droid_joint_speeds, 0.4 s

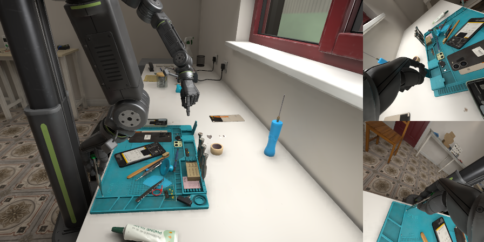R joints 43 76 -119 89 -69 47 24, 101 -438 844, -3 0 -100, -86 51 3, 2, tips 12 32 104, 20 46 106, 5 47 106, -8 34 52, -18 34 47. L joints 59 -2 -120 53 114 -18 -45, 421 -119 842, -6 0 -100, -13 99 1, 0, tips 28 -65 79, 24 -89 104, 5 -33 54, -8 -32 49, -18 -31 46. Torso joints 924. Base. Camera 189 -866 1180, 25 86 -45, 96 -26 2

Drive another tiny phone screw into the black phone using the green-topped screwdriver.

[0.01, 0.01, 0.00, 0.01, -0.01, 0.00, 0.01, 1.00, 0.000, 0.000, 0.000, 0.000, 0.000, 0.000, 0.000, 0.000, 0.000, 0.000, 0.000, 0.000, 0.000, 0.000, 0.000, 0.00, 0.00, 0.00, 0.00, 0.00, 0.00, 0.00, 1.00, 0.000, 0.000, 0.000, 0.000, 0.000, 0.000, 0.000, 0.000, 0.000, 0.000, 0.000, 0.000, 0.000, 0.000, 0.000, 0.000, 0.000, 0.000, 0.000]
